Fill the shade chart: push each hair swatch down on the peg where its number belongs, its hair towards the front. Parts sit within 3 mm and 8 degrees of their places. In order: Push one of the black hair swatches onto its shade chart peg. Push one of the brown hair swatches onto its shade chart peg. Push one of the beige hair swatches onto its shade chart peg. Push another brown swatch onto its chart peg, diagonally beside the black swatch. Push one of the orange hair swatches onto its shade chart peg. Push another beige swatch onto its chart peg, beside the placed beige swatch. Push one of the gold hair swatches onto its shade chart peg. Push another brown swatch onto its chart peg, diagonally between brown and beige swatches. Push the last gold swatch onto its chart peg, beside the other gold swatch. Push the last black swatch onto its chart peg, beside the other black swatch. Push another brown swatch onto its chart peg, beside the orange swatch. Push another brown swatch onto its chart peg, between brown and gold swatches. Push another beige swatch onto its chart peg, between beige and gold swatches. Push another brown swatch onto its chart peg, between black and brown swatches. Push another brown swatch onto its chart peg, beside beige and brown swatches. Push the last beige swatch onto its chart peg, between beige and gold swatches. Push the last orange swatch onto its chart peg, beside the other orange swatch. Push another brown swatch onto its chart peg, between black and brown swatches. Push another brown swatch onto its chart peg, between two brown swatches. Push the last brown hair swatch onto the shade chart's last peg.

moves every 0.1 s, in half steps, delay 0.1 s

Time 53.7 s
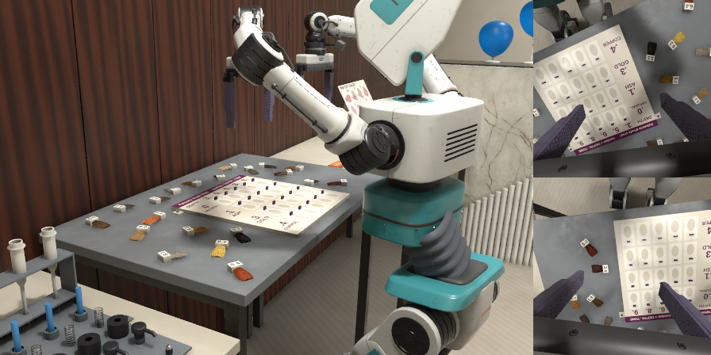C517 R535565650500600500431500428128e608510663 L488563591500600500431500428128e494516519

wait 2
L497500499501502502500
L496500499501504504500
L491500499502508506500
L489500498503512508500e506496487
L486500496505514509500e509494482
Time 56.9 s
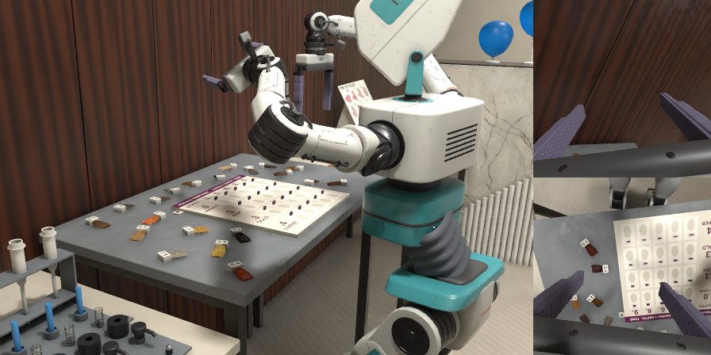C517 R535565650500600500431500428128e608510663 L472522606457494590578446534128e504545473

L585438513517530583500e474564509
L598456508515530586500
L610476506513530586500
L615496502512530589500
L613520503513530591500
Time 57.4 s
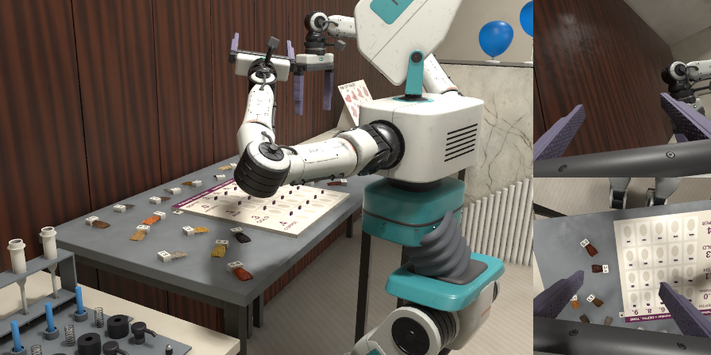C517 R535565650500600500431500428128e608510664 L499510609504464593598521504128e497561475

L604542502509530586500
L592556502504530579500e469530538
L577566503502528571500e472516540
L565576505500528568500e472504542
L554586504497528565500e473500543
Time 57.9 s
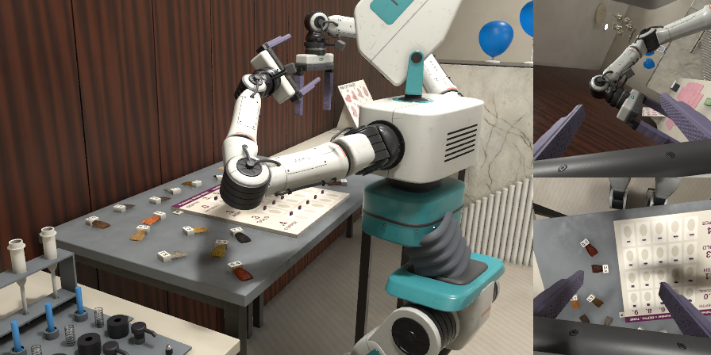C517 R535565650500600500431500428128e608510663 L524523609553481583553584485128e489571486

L543594502493526564500e475494543
L530600500491526565500e477484542
L518604498488526563500e478482540
L506604494487524560500e481478543
L490602491484524558500e482474538
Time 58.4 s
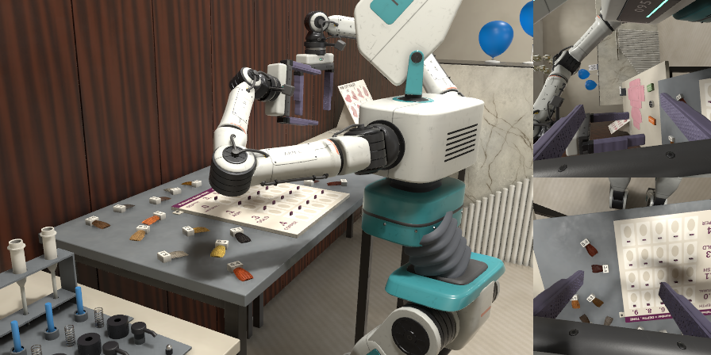C517 R535565650500600500431500428128e608510663 L533551610570527566490596472128e482568498

L476596487483524559500e488466538
L466590482482522557500e490462537
L457580479479518554500e492466530
L447568476477516550500e495462527
L442558474478516546500e497460529
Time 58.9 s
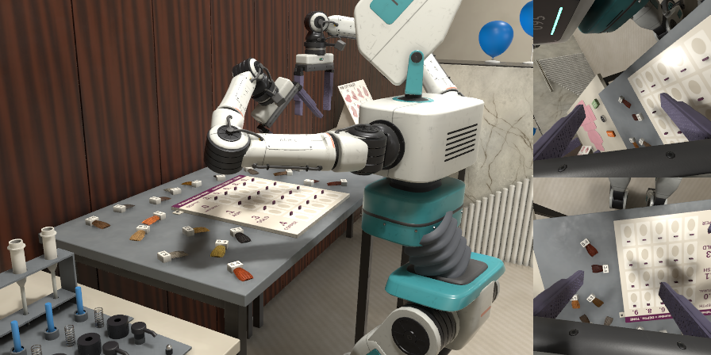C517 R535565650500600500431500428128e608510663 L525575605555571543437570465128e479560508

L439546471477514544500e500460523
L437536471479512541500e501464521
L437526471479510537500e502468518
L439518471480508533500e503468516
L445510471481506530500e505470513
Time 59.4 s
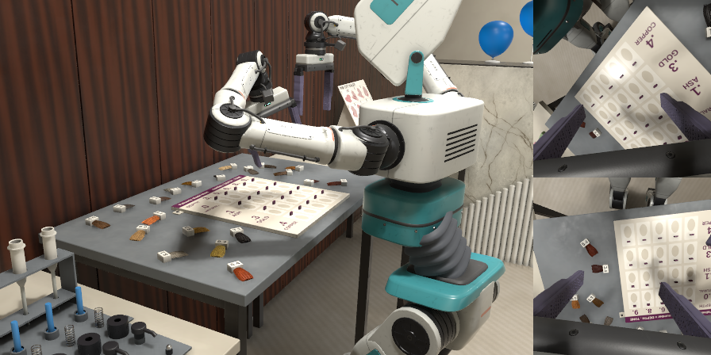C517 R535565650500600500431500428128e608510663 L509586598530593522414536464128e479550514

L450504471482504527500e505472509
L455500474483504523500e504476511
L462496477486502520500e503482509
L468496482489502517500e505484507
L476496487491502512500e504486505
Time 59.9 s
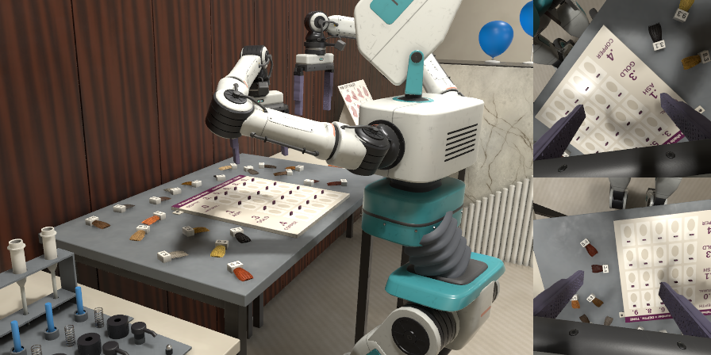C517 R535565650500600500431500428128e608510663 L495587590505600504407507464128e480543516

L484496491494500508500
L492498494496500506500
L497500497
hold
hold
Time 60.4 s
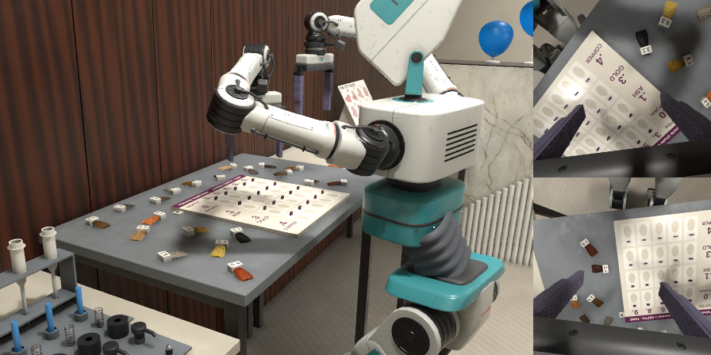C517 R535565650500600500431500428128e608510663 L492586588500600500406500465128e480541517

L500500500
B504500509
B512500524
B521501541
R496502499 L496502499 B527501554
B530502562
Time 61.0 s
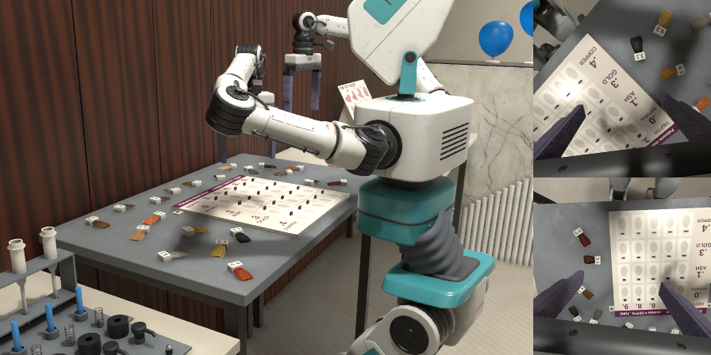C517 R523565648500600500438500422128e598510667 L485586582500600500410500456128e480541512

R499500498 B530502562
B528501556
B522501545
B514501530
B505500512
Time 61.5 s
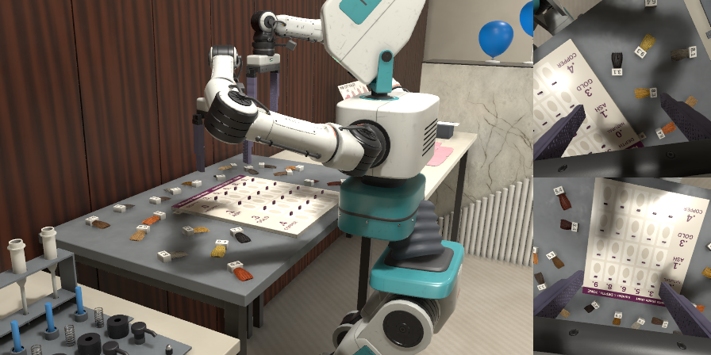C517 R495565638500600500455500410128e563510672 L472586566500600500421500439128e482541496

R503498501 L503498501
hold
R501500502
hold
hold
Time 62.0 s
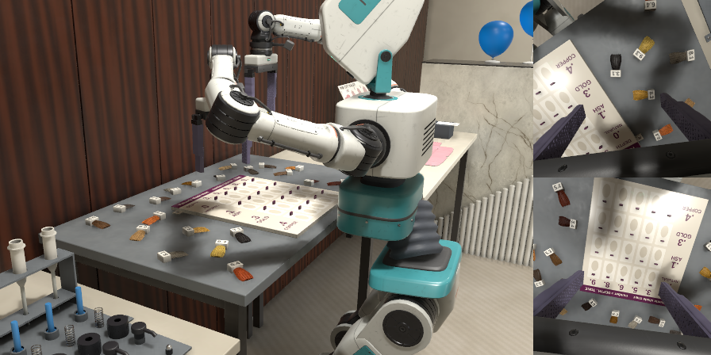C517 R495565638500600500456500410128e560510672 L472586565500600500422500438128e483541494

hold
R508510506500508500460 L504500499500502500460
R517524513500520500460 L507502495500504500460
R532546525500538500460 L512514492500506500460
R544564535500554500500 L515532488500508500500
R555578542500564500460e556502544 L519564487500512500460
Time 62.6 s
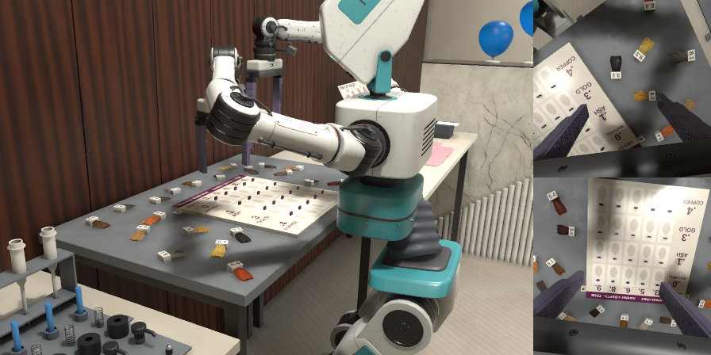C517 R498570641500600500442500418123e564510677 L473587564500600500420500440106e483542493

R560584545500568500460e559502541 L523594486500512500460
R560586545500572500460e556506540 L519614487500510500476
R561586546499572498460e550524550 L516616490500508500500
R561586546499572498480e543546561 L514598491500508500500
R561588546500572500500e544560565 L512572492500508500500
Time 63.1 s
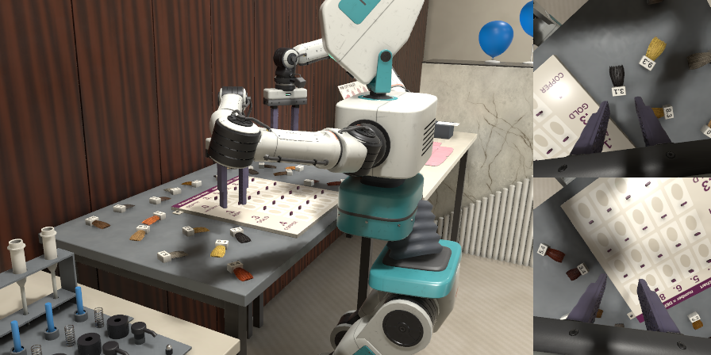C517 R515594653500600500404500471045e579513690 L479613561499600500414499448044e484553486

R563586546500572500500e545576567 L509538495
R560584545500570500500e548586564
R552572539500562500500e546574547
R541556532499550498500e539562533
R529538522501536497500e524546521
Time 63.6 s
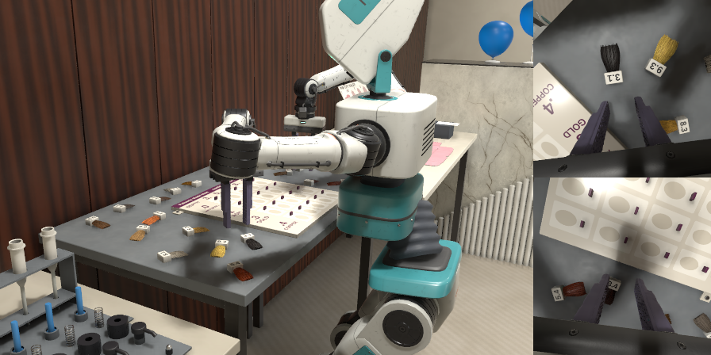C517 R531617666499600500406499535043e592533707 L480623560499600500413499451044e485556485

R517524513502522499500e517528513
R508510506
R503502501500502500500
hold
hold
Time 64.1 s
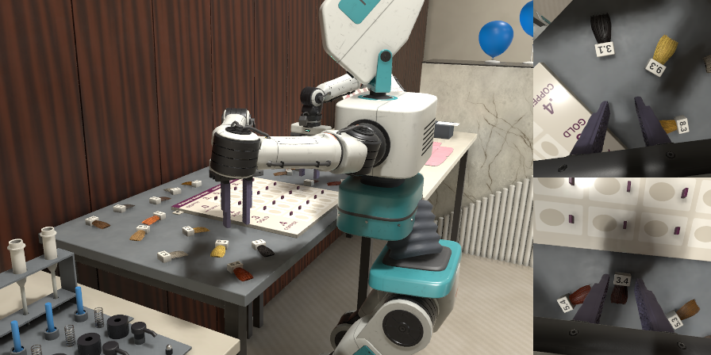C517 R535623669500600500415500552043e597541710 L480623559499600500413499451044e485556485

L507492489497500497500
L519484474492500494500
L535482454484500491500
L548488437478498486500
L546500433476498487500
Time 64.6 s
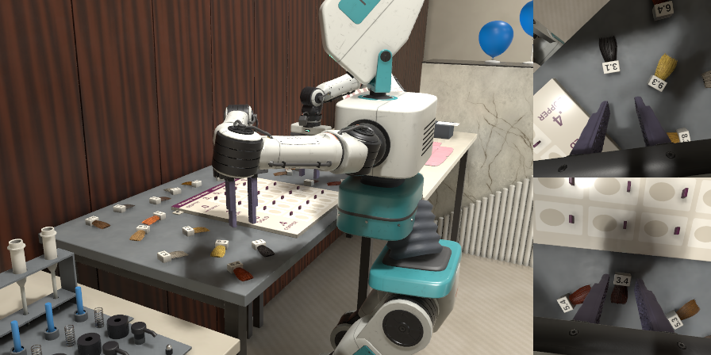C517 R535623669500600500415500552043e597540710 L486620552505599491413500451044e486555483

L540510439479500488500
L530514460484500491500
L520510478
L512506492
hold
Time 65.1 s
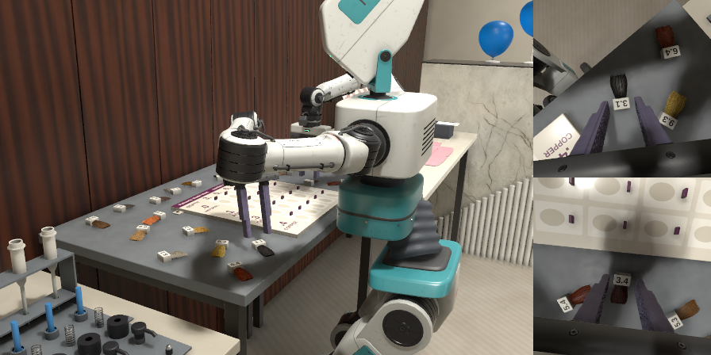C517 R535623669500600500415500552043e597540710 L494622541512597478413500450044e488557480

hold
hold
L498508501
L500516500e499498504
L500522500499500498500
L500524500
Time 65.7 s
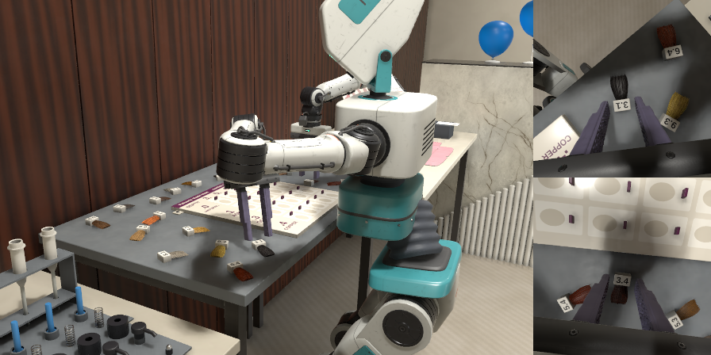C517 R535623669500600500415500552043e597541710 L495624540513597478413500450044e488557480

L500522500500500500500
L500516500
L500508500
hold
hold
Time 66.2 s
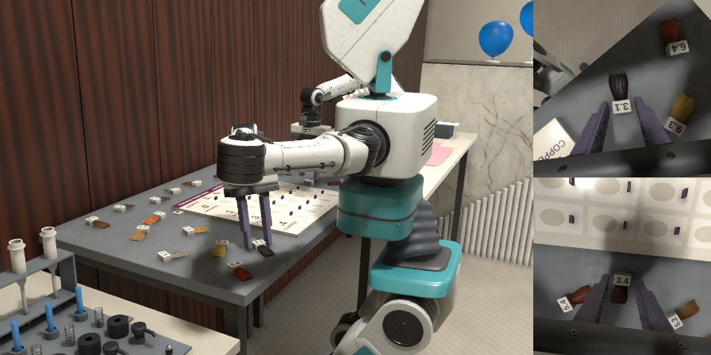C517 R535623669500600500415500552043e597541710 L495629540513597477413500451044e487559481

L500500500500500500473
hold
hold
hold
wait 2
L500488500
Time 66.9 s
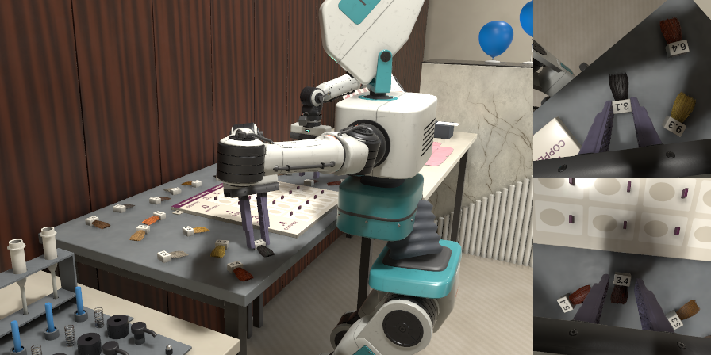C517 R535623669500600500415500552043e597541710 L495629540513597477413500451030e487559480

L500470500
L498460507500498500500
L494458519500496500500
L489462540500492500500
L485472565500484500500
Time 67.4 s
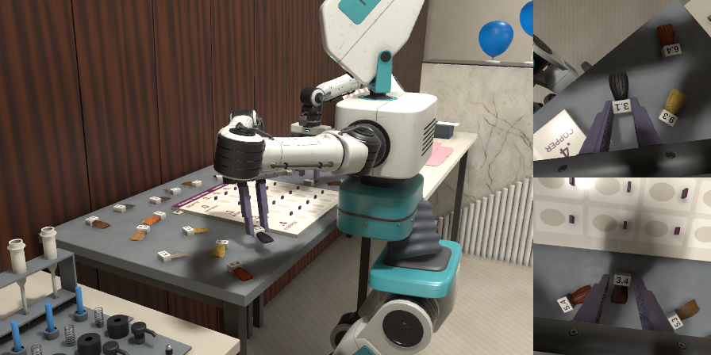C517 R535623669500600500415500552043e597541710 L494620543513597478414500449029e487556482

L482482587500480500500e459472582
L480490600500478500500e460474592
L480496605500476500500e465484595
L480500605502476499500e473490592
L478502605503476501500
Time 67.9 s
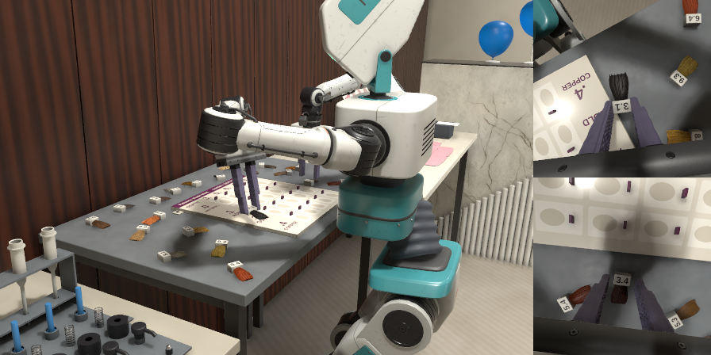C517 R535623669500600500415500552043e597541710 L489616569518596480426500432029e476550505

L478504605503476501500
L476506606503476501500
L476512606501476502500
L479514596501478502500
L481516579503482501500
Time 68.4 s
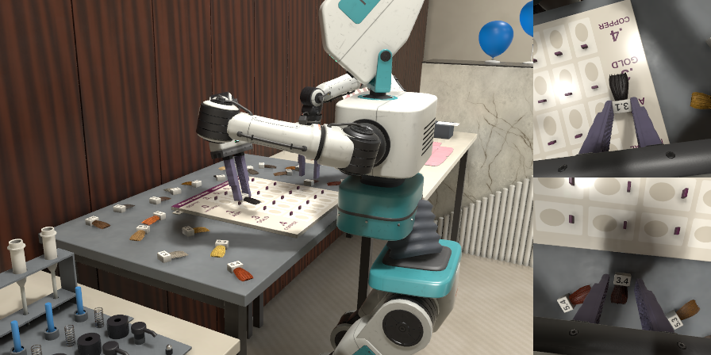C517 R535623669500600500415500552043e596540710 L482618598522596484444499417029e472550531

L484516558503486503500e506504549
L492514537503492501500
L496506518503496501500
L498504505
L498502501
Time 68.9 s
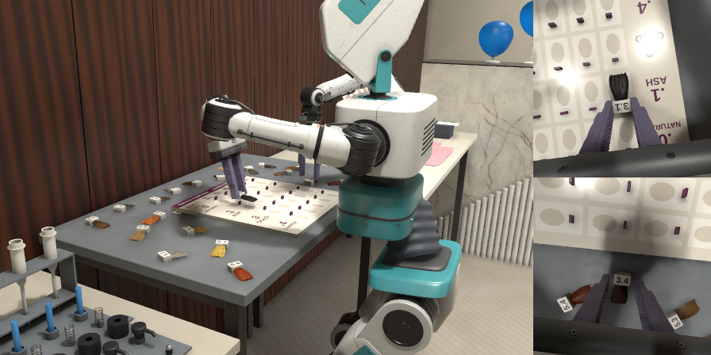C517 R535623669500600500415500552043e597540710 L480621610523597488452500413029e474552544

hold
hold
R501506502 L500506500
R501514504 L501512502
R501520502 L501514502
R500520500 L500516500
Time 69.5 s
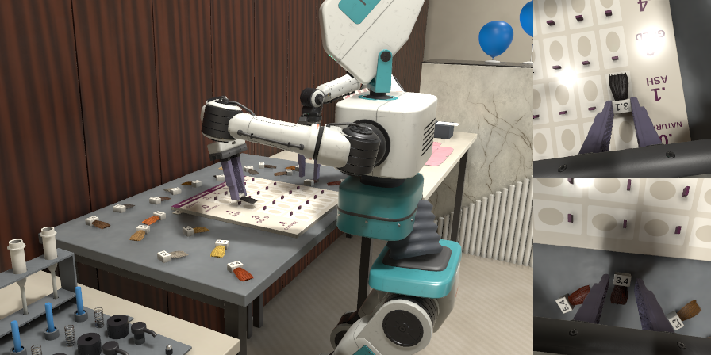C517 R535624669500600500415500552043e597541710 L480622610523597488451500413029e473553544

R500520500 L500518500
R500518500e494512502 L500520500
R500512500e497516503 L498526501
R498506501e499516504 L498528501
R498504501 L498522501
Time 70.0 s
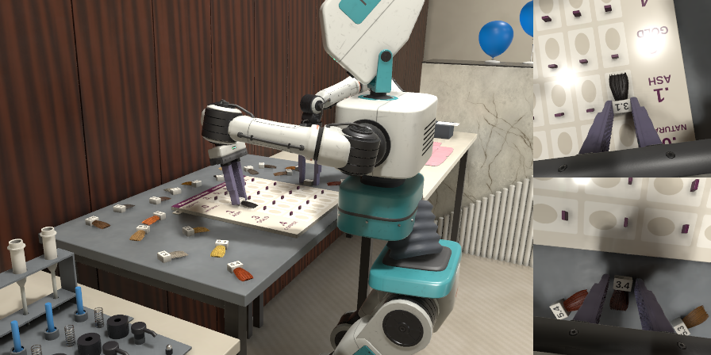C517 R535629669500600500415500552043e595544711 L480626610523597488451500413030e473555544

hold
L498510501
L498500501
L498498501
hold
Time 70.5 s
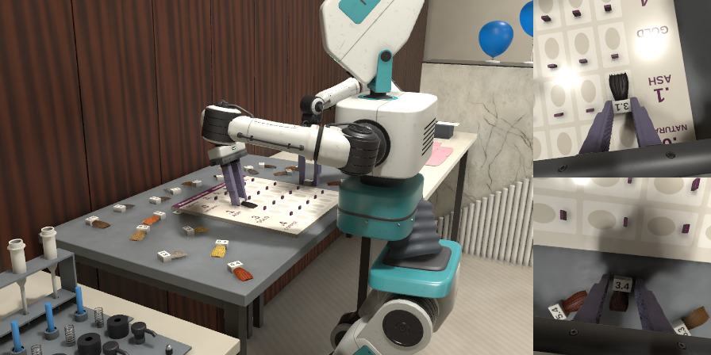C517 R535630669500600500415500552043e595545711 L480626610523596487451500413030e473555544

hold
hold
R500500500500500500473 L498498501500500500514
hold
hold
L500498500
